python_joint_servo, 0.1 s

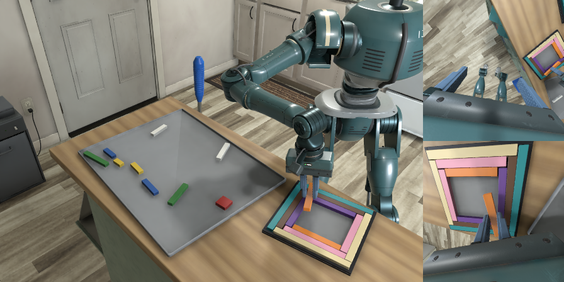R joints 62 57 -61 98 -100 89 56, 486 -291 923, 8 14 -99, -33 -93 -16, 16. L joints 125 17 -105 71 -57 97 -128, 497 79 1182, 0 0 -100, 0 -100 0, 110. Torso joints 397. Base. Camera 1192 -529 1602, -81 -2 -59, -3 100 0
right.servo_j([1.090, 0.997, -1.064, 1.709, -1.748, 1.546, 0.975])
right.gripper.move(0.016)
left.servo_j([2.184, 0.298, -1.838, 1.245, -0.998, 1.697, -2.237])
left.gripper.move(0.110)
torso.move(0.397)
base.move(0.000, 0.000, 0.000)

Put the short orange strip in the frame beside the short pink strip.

right.servo_j([1.137, 0.830, -1.080, 1.564, -1.800, 1.560, 1.099])
right.gripper.move(0.010)
